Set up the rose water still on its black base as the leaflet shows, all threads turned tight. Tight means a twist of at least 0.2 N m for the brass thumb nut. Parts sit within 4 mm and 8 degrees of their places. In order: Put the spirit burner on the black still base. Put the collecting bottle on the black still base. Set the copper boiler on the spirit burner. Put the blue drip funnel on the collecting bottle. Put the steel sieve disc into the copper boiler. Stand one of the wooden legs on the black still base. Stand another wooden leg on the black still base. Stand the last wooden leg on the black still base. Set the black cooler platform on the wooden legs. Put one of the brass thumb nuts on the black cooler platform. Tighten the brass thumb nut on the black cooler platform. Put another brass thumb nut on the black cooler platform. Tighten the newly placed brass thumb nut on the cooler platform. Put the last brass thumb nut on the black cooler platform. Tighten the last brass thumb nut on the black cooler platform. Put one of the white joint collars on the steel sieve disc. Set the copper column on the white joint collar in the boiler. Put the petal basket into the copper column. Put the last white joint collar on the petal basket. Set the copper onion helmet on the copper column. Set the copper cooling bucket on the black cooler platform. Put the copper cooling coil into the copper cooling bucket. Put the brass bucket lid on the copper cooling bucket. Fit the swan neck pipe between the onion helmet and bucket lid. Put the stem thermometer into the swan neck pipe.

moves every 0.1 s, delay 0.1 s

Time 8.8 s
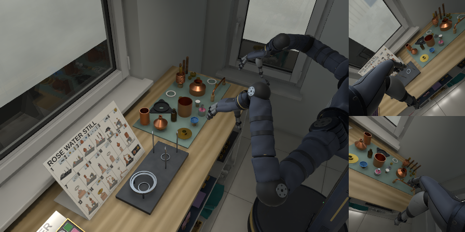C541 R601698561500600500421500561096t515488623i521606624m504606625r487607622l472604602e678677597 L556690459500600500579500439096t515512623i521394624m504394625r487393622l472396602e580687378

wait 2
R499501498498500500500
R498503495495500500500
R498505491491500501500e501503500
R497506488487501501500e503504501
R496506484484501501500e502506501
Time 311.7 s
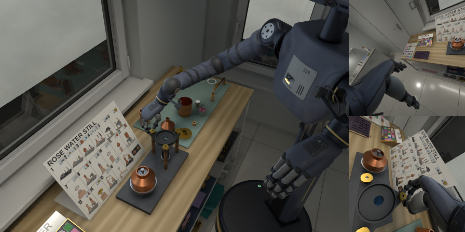C541 R481725482500600500411500454007t512536622i525563625m506552622r490543556l478542551e557684552 L572637353500600500594500534096t515512623i521394624m504394625r487393622l472396602e654634329

Rt500498500i499502500m500499498
Rt501498500i499503500m500501499
Rt502497500i499504500m500503500
Rt504489501i500510500m501518503r500500503l500499503
Rt506478501i500517500m501532504r500498506
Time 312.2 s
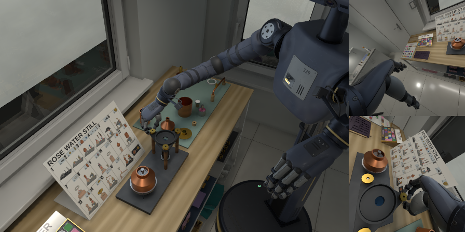C541 R481725482500600500411500455018t511528623i524570625m506553619r490543556l478542551e557684552 L573637353500600500594500534096t515512623i521394624m504394625r487393622l472396602e654634329

Rt504475501i500521500m501542504r500496505l501498506
Rt502484501i499512500m500526502r500498505l500499503
Rm500507501r500501503l500500503
R501500502t500499500m500497501r500501503l500500502
R501500502r500500502
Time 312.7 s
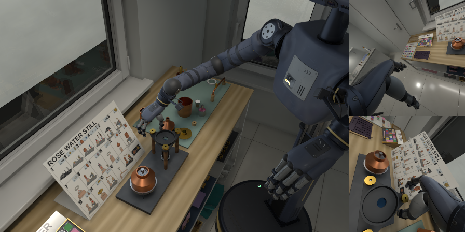C541 R481724481500600500411500454069t515505624i524588626m507590625r490541564l478540557e557684551 L573637353500600500594500534096t515512623i521394624m504394625r487393622l472396602e654634329

L500500500
Rr500499501l500500501
R500493499
R500485501500501500500
R501481512500503500500l501499501
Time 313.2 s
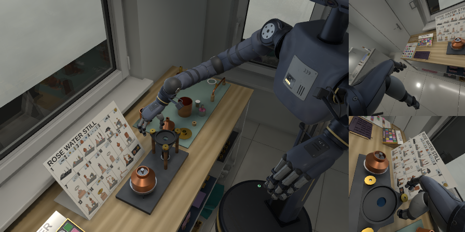C541 R482721481500600500411500454068t515506624i523588626m507588625r490540566l478540559e556683552 L572637353500600500594500534096t515512623i521394624m504394625r487393622l472396602e654634329

R502483526500505500500
R502491539500507500500
R503500548500509500500
R504506551500511500500
R504509551500513500500
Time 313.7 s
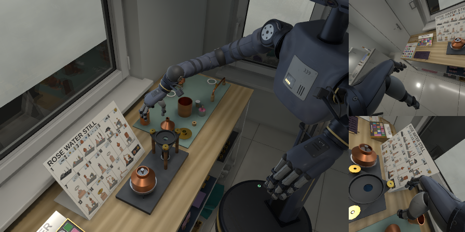C541 R483718502500600500405500468068t515506624i523588626m507588625r490540566l479539560e564678566 L572637353500600500594500534096t515512623i521394624m504394625r487393622l472396602e654634329

R504512551500514500500
R505514550500515500500
R506515549500515500500
R506516549501516500500
R507518549501517500500
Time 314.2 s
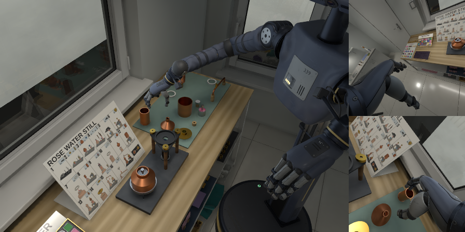C541 R486726530500600500400500497068t515506624i523588626m507588625r490540566l479539560e576673579 L573637353500600500594500534096t515512623i521394624m504394625r487393622l472396602e654634329

R508519548500517500500
R508520548500516500500
R508520548501516500500
R509519548501516500500e515497506
R510519547500516499500e514498505
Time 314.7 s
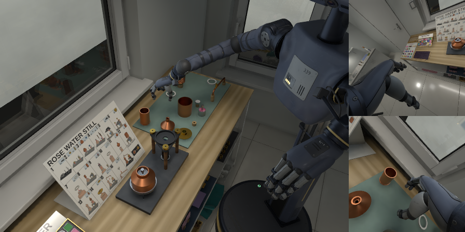C541 R490735554500600500403500525068t515506624i523588626m507588625r490540566l479539560e585671583 L573637353500600500594500534096t515512623i521394624m504394625r487393622l472396602e654634329

R510518548500516500500e513501503
R511518548501515500500
R512517548501513500500
R512516547500513500500
R512516545500511500500
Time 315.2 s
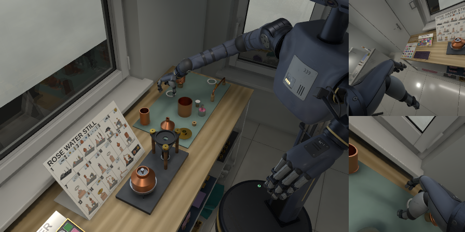C541 R496745581500600500414500551068t515506624i523588626m507588625r490540566l479539560e592671585 L573637353500600500594500534096t515512623i521394624m504394625r487393622l472396602e654634329

R511515543501509500500
R508512533501506500500
R505508522500504500500
R503504511
R501501504501501500500
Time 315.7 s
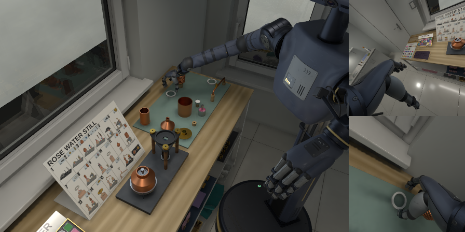C541 R501752599500600499421500562068t515506624i523588626m507588625r490540566l479539560e595672585 L572637353500600500594500534096t515512623i521394624m504394625r487393622l472396602e654634329

hold
hold
R500506499
R499513499
R499518500
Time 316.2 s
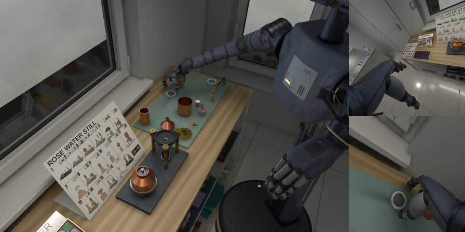C541 R501755599500600500422500562068t515506624i523588626m507588625r490540566l479539560e594674584 L573637353500600500594500534096t515512623i521394624m504394625r487393622l472396602e654634329

R499519500
R500516500
R500511500
R500505500 L501500500
hold
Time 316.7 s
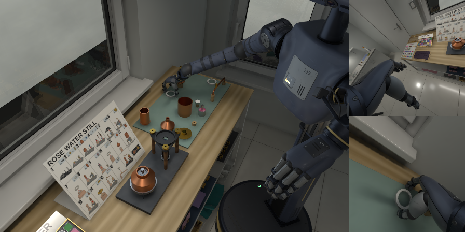C541 R501762599500600500422500562067t515506624i523588626m507588625r490540566l479539560e593678580 L573637353500600500594500534096t515512623i521394624m504394625r487393622l472396602e654634329

hold
hold
Rt500506500i500496500m500495500
hold
Ri500496500
Rt500505500i500495500m500495500
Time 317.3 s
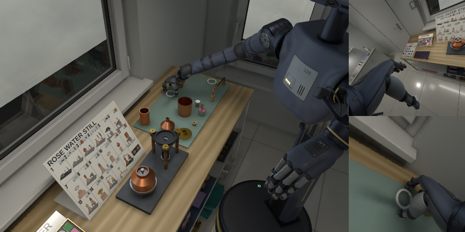C541 R501762599500600500422500562061t515509624i523585626m507584625r490540566l479539560e593678580 L573637353500600500594500534096t515512623i521394624m504394625r487393622l472396602e654634329

Rt500505500m500495500
Rt500505500i500495500m500495500
Rt500500501i500495500m500501500
Rm500501500
Rt500501500i500500499m500499500
Rt500507499i500498499m500496499r500500499l500500499
Rt501513499i499495500m500494499r500500497l500500497
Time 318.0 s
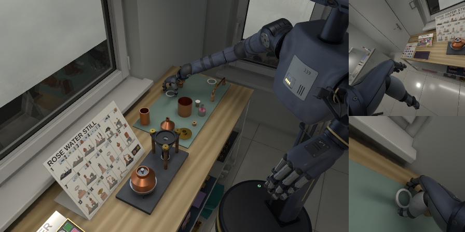C541 R501762599500600500422500562056t515511625i524582625m507582625r490540566l479539560e592678580 L573637353500600500594500534096t515512623i521394624m504394625r487393622l472396602e654634329

Rt501516498i499493500m500493499l501500497
R500497499500499500500r500500497e500494505
R500488498500498500500i500492499m500492499r500500497l501501497
R497477490500496500500r500500497
R495471476500494500500r500500497l500500498
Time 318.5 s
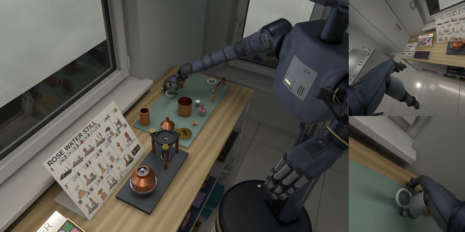C541 R501758598500600500420500560053t515512624i524581625m507580625r490540561l479540555e594674584 L572637353500600500594500534096t515512623i521394624m504394625r487393622l472396602e654634329

R494469464500491500500r500500497l500500498
R492471457500490500500
R491475454500489500500
R491477453499489500500r499501499l500501499
R490478452499488500500
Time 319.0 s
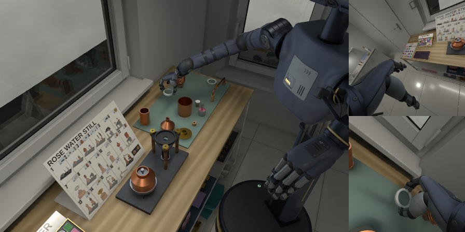C541 R497743577500600501411499545053t515512624i524580625m507580625r491540558l479540553e593670586 L573637353500600500594500534096t515512623i521394624m504394625r487393622l472396602e654634329

R491479451500488500500e485496499
R491480451500488500500r500501499l500501499
R491480451499487500500
R491480450499487499500
R492480450500488499500t501516499i499493500r500502499
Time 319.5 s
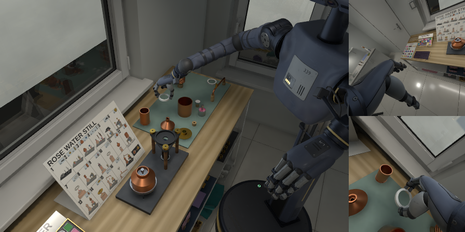C541 R491731549500600500403500523053t515512624i524580625m507580625r490541557l478542551e584670584 L573637353500600500594500534096t515512623i521394624m504394625r487393622l472396602e654634329

R492481450500488500500
R491482451499487500500
R491482450499487500500
R492482450499488500500
R492483450499488500500
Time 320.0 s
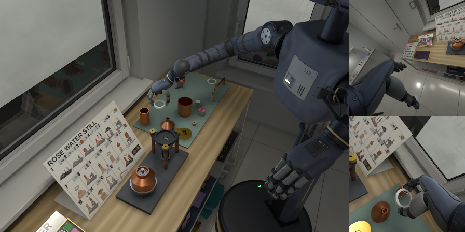C541 R487721522500600500400500499053t515512625i524581626m507580625r490543556l478542551e571676574 L573637353500600500594500534096t515512623i521394624m504394625r487393622l472396602e654634329

R492484449500488500500
R492487448500489500500
R492490448499489500500
R493494448499489500500
R493497447500490500500
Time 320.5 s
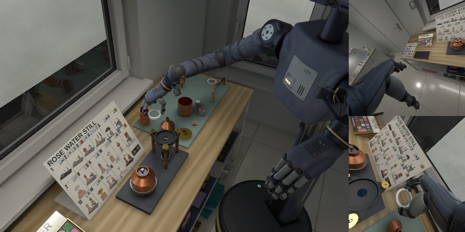C541 R482714493500600500403500477053t515512625i524581626m507580625r490543556l478542551e558682556 L573637353500600500594500534096t515512623i521394624m504394625r487393622l472396602e654634329

R493500447500490501500
R493503447500490501500
R494507448499491500500
R494510448499492500500
R494513448500492501500
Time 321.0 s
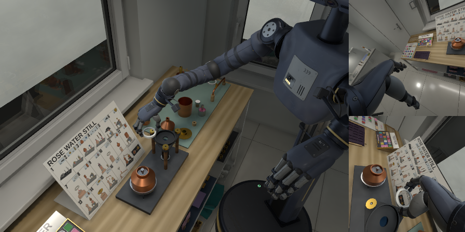C541 R478716464501600500408501460053t515512625i524581626m507580625r490543556l478542551e548684533 L573637353500600500594500534096t515512623i521394624m504394625r487393622l472396602e654634329

R494514449500493501500
R494514451499494500500
R495514453499495500500
R496512461500496501500
R497509473500497501500
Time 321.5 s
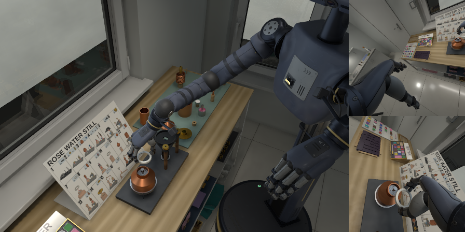C541 R475723436501600500414501449053t515512625i524581626m507580625r490543556l478542551e544682511 L573637353500600500594500534096t515512623i521394624m504394625r487393622l472396602e654634329

R498506486
R499503495
R500501500499500500500
hold
hold
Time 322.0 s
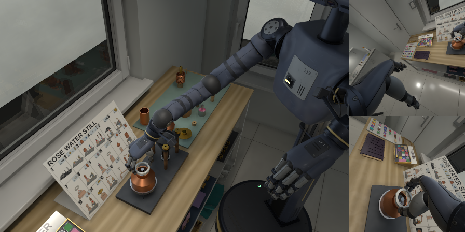C541 R474726431500600500415500447053t515512625i524581626m507580625r490543556l478542551e544682507 L573637353500600500594500534096t515512623i521394624m504394625r487393622l472396602e654634329

hold
hold
R500502501
R500504501
R500506501
R500505500
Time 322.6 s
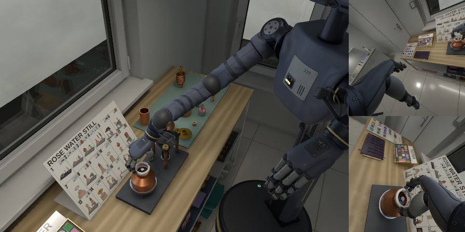C541 R474727431500600500415500447053t515512625i524581626m507580625r490543556l478542551e544682507 L573637353500600500594500534096t515512623i521394624m504394625r487393622l472396602e654634329

R500505500
R500505501e499499502
R500505501
R500504501
R501503500
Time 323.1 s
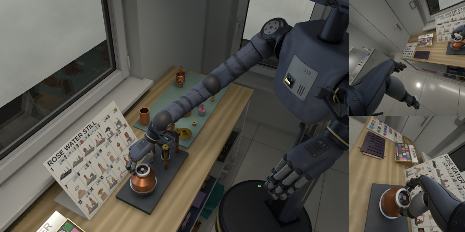C541 R474730431500600500415500447053t515512625i524581626m507580625r490543556l478542551e544682508 L573637353500600500594500534096t515512623i521394624m504394625r487393622l472396602e654634329

R500503500
R500503500
R500503500
hold
hold
